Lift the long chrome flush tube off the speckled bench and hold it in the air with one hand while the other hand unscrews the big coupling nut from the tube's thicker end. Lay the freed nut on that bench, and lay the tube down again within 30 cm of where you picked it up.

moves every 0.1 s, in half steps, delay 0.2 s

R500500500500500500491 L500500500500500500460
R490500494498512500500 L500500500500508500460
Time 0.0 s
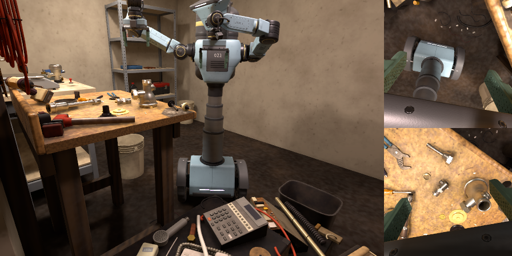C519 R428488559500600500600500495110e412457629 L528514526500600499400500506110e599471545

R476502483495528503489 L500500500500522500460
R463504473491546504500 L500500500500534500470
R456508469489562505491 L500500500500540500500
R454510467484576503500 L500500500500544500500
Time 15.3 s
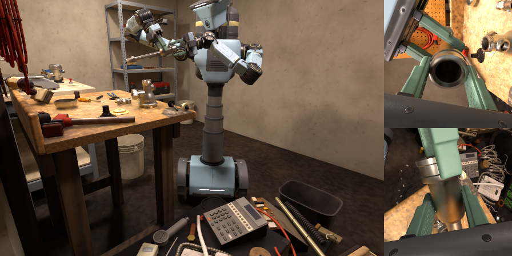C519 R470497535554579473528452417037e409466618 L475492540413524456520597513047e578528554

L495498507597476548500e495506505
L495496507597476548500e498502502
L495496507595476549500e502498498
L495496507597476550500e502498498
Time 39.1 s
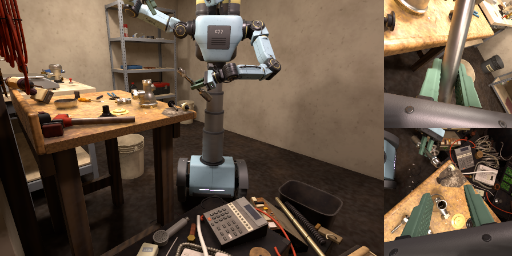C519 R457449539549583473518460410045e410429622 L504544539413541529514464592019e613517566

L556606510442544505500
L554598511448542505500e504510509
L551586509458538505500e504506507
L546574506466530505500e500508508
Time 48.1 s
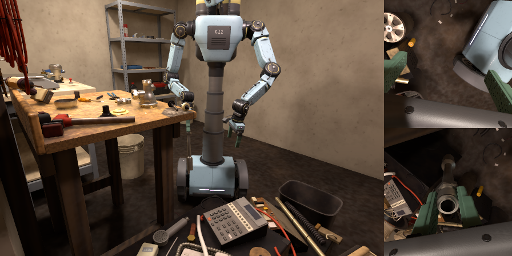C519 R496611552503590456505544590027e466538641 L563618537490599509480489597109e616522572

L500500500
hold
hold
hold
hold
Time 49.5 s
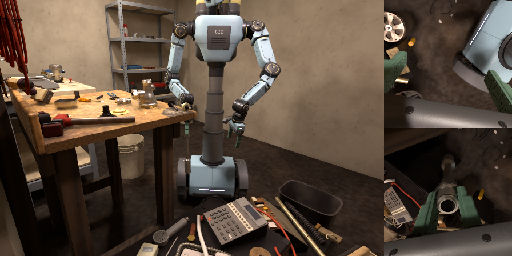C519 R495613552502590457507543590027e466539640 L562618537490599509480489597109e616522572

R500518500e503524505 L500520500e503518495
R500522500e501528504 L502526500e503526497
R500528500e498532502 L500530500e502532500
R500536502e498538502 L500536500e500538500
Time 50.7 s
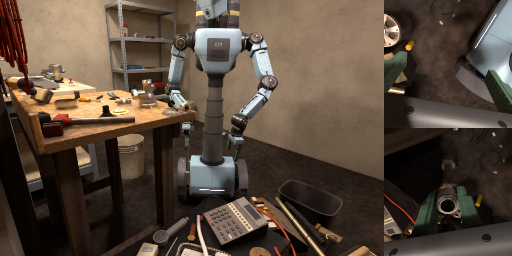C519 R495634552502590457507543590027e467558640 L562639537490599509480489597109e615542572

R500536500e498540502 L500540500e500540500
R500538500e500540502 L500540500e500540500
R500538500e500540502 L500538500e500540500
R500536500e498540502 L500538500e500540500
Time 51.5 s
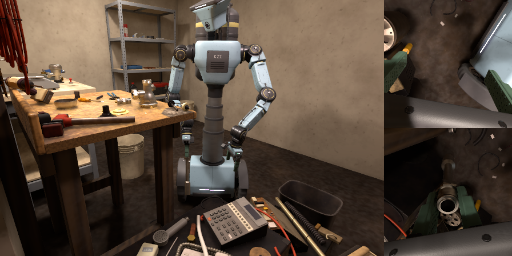C519 R495651552502590457507543590027e467576640 L563657537490599509480489597109e615559572

R500536500e498540502 L500538500e502540500
R500536500e498540502 L500538500e502540500
R500538502e498540502 L500538500e502540500
R500540502e500540502 L500542500e498540500
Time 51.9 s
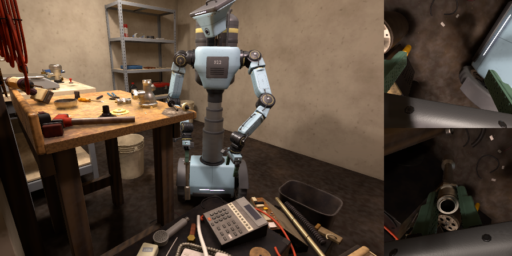C519 R495660552502590457507543590027e467584640 L562666537490599509480489597109e615568572

R500540500e500540500 L500542500e498540500
R500538500e500540500 L500540502e500540500
R500536500e500540502 L500538500e502540500
R500536500e500542502 L500538500e502540500
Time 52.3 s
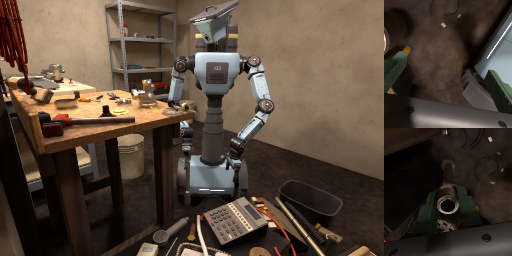C519 R495670552502590457507543590027e467595640 L562676537490599509480489597109e615579572

R500540500e500542500 L500542500e500540500
R500540500e500540500 L502540500e500540500
R500540500e500540500 L500540500e498540500
R500536500e500540502 L500538500e500540500
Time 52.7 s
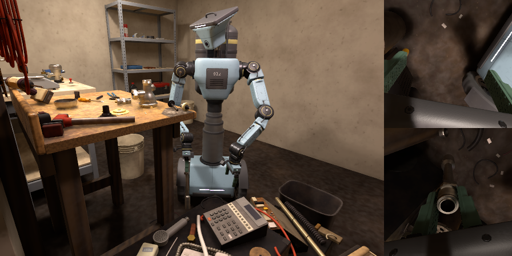C519 R495679552502590457507543590027e467604640 L563685537490599509480489597109e615588572

R500536500e500540502 L498540500e500540500
R500538500e500540500 L500540500e500540500
R500540500e500540500 L500540500e500540500
R500536500e498540502 L500538500e502540500
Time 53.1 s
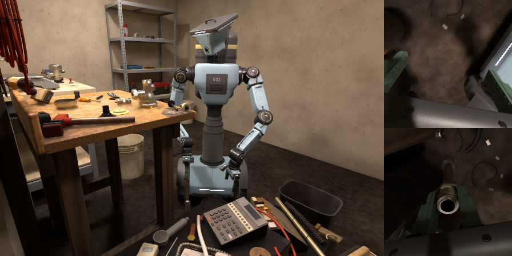C519 R495687552502590457507543590027e467613640 L562693537490599509480489597109e615597572

R500536500e498540502 L500538500e502540500
R500542500e500540500 L500542500e498540500
R500540500e500540500 L500542500e498540500
R500536500e500540502 L500540500e500540500
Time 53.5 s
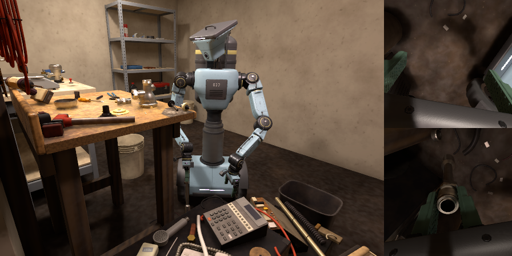C519 R495696552502590457507543590027e467622640 L562702537490599509480489597109e615605572

R500536500e500540502 L500538500e502540500
R500538500e500540502 L500538500e502538500
R500534500e498540502 L500534500e504538499
R500528500e497540505 L500530500e508536498
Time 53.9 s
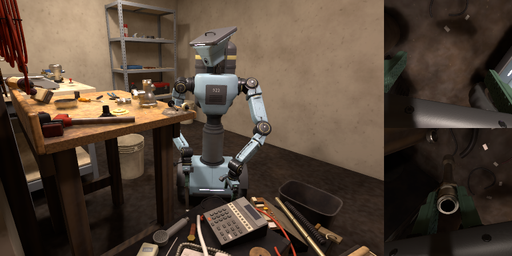C519 R495705552502590457507543590027e467631640 L562711537490599509480489597109e615614572

R500522500e497532505 L500522500e507530496
R500514500e498520502 L500516500e504518499
R500508500e500508502 L500510498e498510500
hold
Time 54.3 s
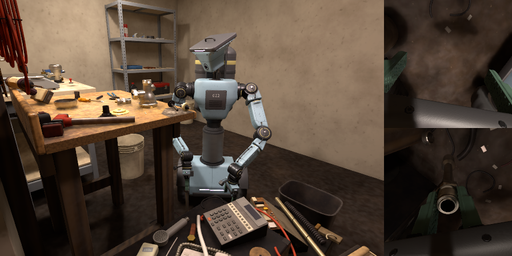C519 R495711552502590457507543590027e467637640 L563716538490599509480489597109e616620571

hold
hold
R493508495
R486516491498500502500
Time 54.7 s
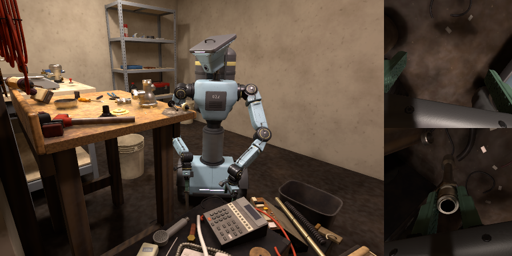C519 R495712552502590457507543590027e467638640 L563717537490599509480489597109e616621571

R478522484497500503500
R475528481495500503500
R471532480495500503500
R471532482495500503500
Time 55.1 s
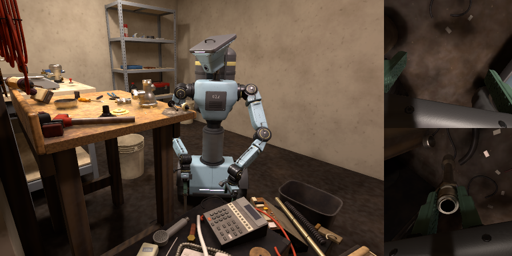C519 R491717549500589455506545589027e466638637 L563717537490599509480489597109e616621571

R471530480495500503500
R471530482495500503500
R473528481495500503500
R478526484497500503500
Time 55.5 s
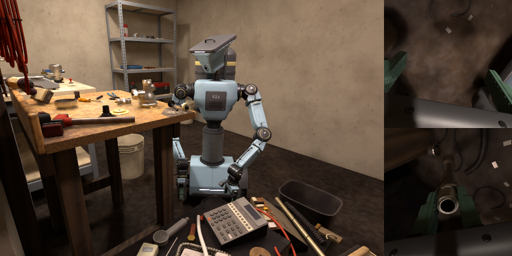C519 R485723545499588453506547588027e466638634 L562717537490599509480489597109e616621571

R483518487
R488512492498500500500
hold
hold
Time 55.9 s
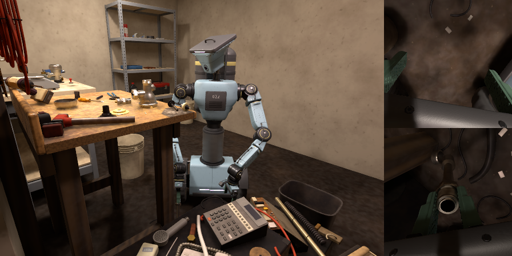C519 R480728542497587451505549587027e466638628 L562717537490599509480489597109e616621571

R500500500
hold
hold
R497506495
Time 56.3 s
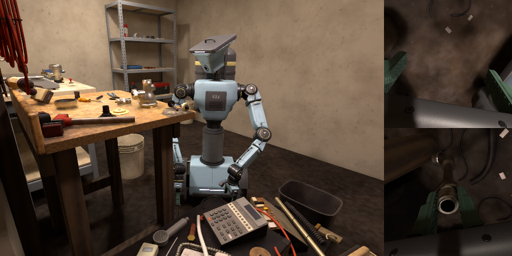C519 R480729542497587451505549587027e466638628 L562717537490599509480489597109e616621571

R494514489
R493518485
R495518487
R497512486
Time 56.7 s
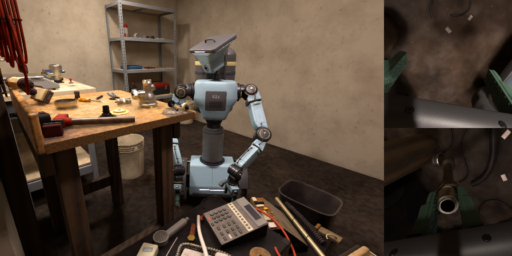C519 R479731540497587451505550587027e467638626 L562717537490599509480489597109e616621571

R499506486
R499502486
R500500490
R499498494
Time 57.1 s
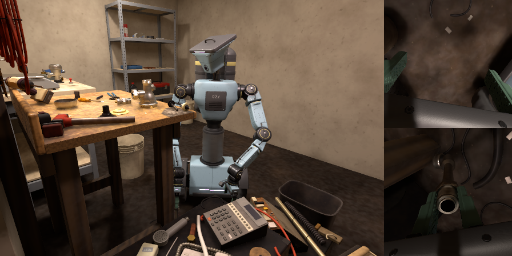C519 R478734537497587450505550587027e468638620 L562717537490599509480489597109e616621571

R501498494
R505500497
R510498498
R512498499
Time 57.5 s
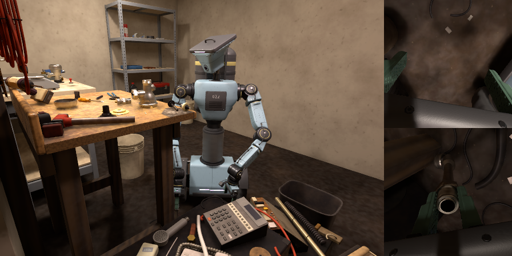C519 R479734535497587451505549587027e469638619 L562717537490599509480489597109e616621571

R515498501
R518498500
R520498498
R520498498
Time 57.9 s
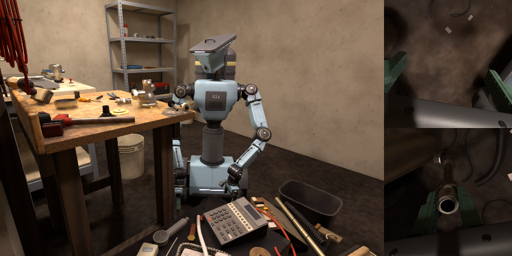C519 R482734535497587451505549587027e471639619 L562717537490599509480489597109e616621571

R522498497
R520500498
R520500498
R520498500
